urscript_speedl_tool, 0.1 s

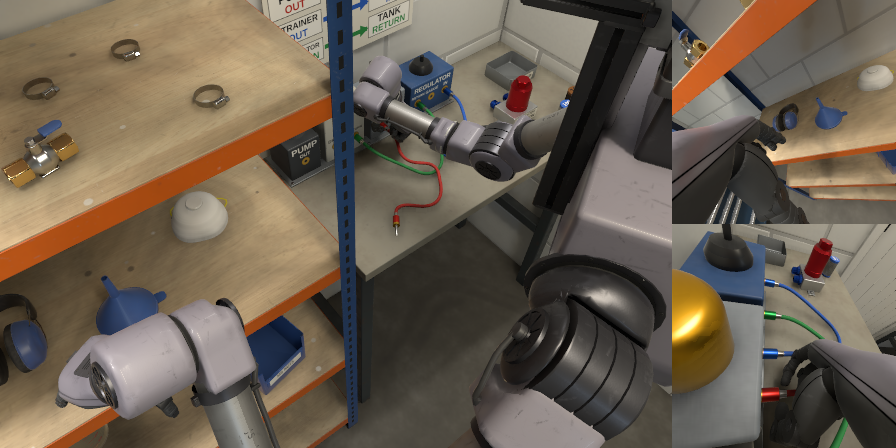R 95 953 1066, -38 91 16, 92 37 11, 11, tips 15 28 108, 22 64 109, 5 44 70, -11 40 61, -27 38 56. L -275 649 271, 0 100 0, 89 0 -46, 96, tips 15 12 123, 26 -105 124, 5 -106 125, -16 -106 122, -40 -102 103. Base. Camera 996, -3 78 63, 100 4 0

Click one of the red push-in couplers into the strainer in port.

speedl(in_tool([0.010, -0.029, -0.076, 0.00, -0.04, -0.17]), a=5) # right
rq_move(185) # right
set_thumb([0.000, 0.000, 0.000]) # right
set_index([0.001, 0.014, 0.001]) # right
set_middle([0.000, 0.000, 0.000]) # right
set_ring([0.001, 0.000, 0.009]) # right
set_little([0.000, 0.000, 0.000]) # right
speedl(in_tool([0.000, 0.000, 0.000, 0.00, 0.00, 0.00]), a=5) # left
rq_move(0) # left
set_thumb([0.000, 0.000, 0.000]) # left
set_index([0.000, 0.000, 0.000]) # left
set_middle([0.000, 0.000, 0.000]) # left
set_ring([0.000, 0.000, 0.000]) # left
set_little([0.000, 0.000, 0.000]) # left
set_base([0.000, 0.000, 0.00])
